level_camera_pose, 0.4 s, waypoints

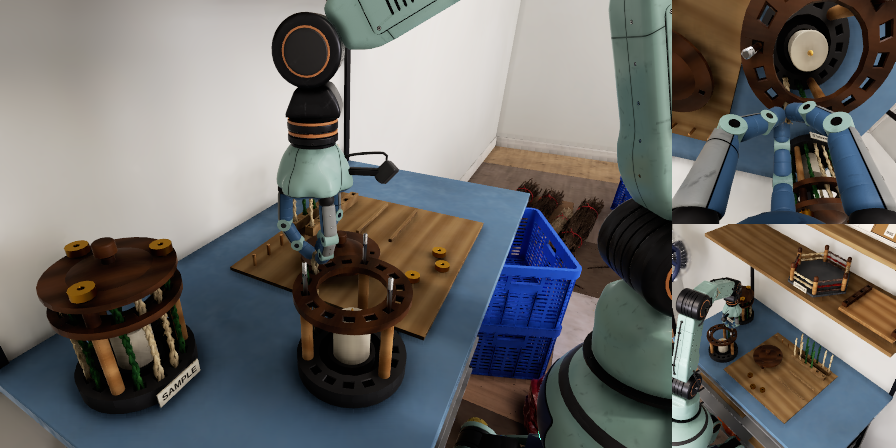R -27 288 471, 0 100 -2, -59 -2 -81, 2, tips 0 -7 146, 11 4 146, -9 2 146. Base. Camera 1258, 0 47 88, 100 0 0
R493572368500600498441498419002t500500500i500500500m500500500 B500500500

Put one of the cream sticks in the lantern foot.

R493574368500600498441498419000t500501500i498499499m502499499
